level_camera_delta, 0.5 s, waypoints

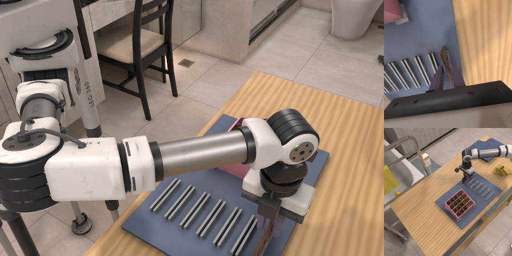R 145 579 403, 0 100 0, 85 0 -53, 20. Camera 640, 0 64 76, 100 0 0

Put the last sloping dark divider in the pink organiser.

R500496500500501500480
